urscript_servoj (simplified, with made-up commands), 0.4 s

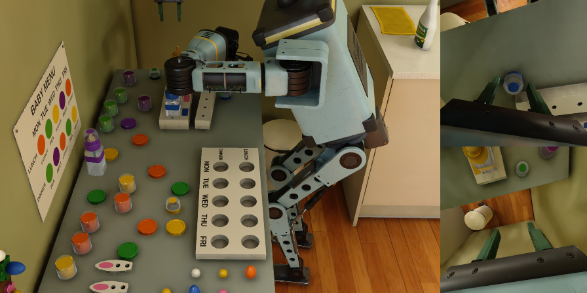R joints 127 37 -85 80 96 -103 125, 580 -241 192, 0 -1 -100, 99 17 0, 57. L joints 114 11 -94 121 -95 87 -87, 316 -13 36, 0 0 -100, 30 95 0, 57. Torso joints 398. Base. Camera 30 1549 1050, 15 -76 -63, -98 -19 0
right: servoj([2.2234, 0.6404, -1.4785, 1.3969, 1.6704, -1.7947, 2.1760])
right: rq_move(122)
left: servoj([1.9975, 0.1872, -1.6443, 2.1154, -1.6540, 1.5227, -1.5159])
left: rq_move(124)
set_torso([0.398])
set_base([0.000, 0.000, 0.0000])

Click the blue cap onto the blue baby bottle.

left: servoj([1.9741, 0.1861, -1.6719, 2.1114, -1.6918, 1.5064, -1.5156])
